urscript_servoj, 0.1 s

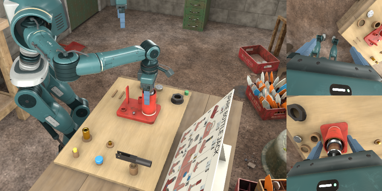R joints 88 67 -89 86 -91 88 -138, 479 -430 115, 1 0 -100, -40 -92 0, 80. L joints 120 4 -98 82 -59 89 -105, 413 -54 287, 0 0 -100, 0 -100 0, 110. Torso joints 401. Base. Camera 296 -1338 828, 14 78 -61, 99 -17 0
servoj([1.5321, 1.1771, -1.5607, 1.5039, -1.5871, 1.5379, -2.4073]) # right
rq_move(69) # right
servoj([2.0967, 0.0728, -1.7142, 1.4295, -1.0378, 1.5547, -1.8277]) # left
rq_move(0) # left
set_torso([0.401])
set_base([0.000, 0.000, 0.0000])

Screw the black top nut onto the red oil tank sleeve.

servoj([1.5421, 1.1777, -1.5550, 1.5053, -1.5845, 1.5530, -2.4068]) # right
set_base([0.000, 0.000, 0.0004])
